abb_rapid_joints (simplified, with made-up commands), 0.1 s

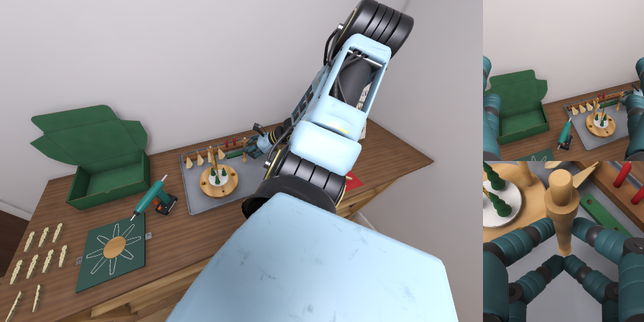R joints 9 124 -82 115 -113 -34 -69, 295 -533 140, 71 11 -69, 16 -99 1, 9, tips 19 -13 130, 19 13 131, -19 6 130, -19 -6 130. L joints 72 43 2 124 -79 79 -72, 349 134 685, 47 -88 -7, -88 -47 -1, 112, tips 19 66 131, 19 -66 131, -19 -66 131, -19 66 131. Torso joints 758. Base. Head -63 49. Camera 88 -70 655, 30 -58 -76, -89 -46 0
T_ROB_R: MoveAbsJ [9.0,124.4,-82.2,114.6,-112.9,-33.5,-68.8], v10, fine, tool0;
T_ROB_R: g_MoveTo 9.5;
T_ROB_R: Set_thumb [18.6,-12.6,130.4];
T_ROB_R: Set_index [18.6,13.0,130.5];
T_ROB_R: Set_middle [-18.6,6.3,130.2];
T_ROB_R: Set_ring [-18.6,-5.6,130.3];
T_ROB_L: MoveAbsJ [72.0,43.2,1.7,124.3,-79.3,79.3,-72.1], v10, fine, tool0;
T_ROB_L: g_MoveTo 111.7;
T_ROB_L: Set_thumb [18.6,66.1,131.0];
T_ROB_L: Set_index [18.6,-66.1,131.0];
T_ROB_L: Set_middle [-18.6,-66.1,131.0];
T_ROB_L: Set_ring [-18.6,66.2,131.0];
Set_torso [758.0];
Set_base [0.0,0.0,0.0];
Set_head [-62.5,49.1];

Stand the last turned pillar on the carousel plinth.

T_ROB_R: MoveAbsJ [6.5,125.8,-80.7,120.7,-120.8,-35.4,-72.8], v300, fine, tool0;
T_ROB_R: g_MoveTo 0.0;
T_ROB_R: Set_thumb [18.6,-7.0,128.5];
T_ROB_R: Set_index [18.6,5.0,127.9];
T_ROB_R: Set_middle [-18.6,-0.9,127.2];
T_ROB_R: Set_ring [-18.6,2.1,126.6];
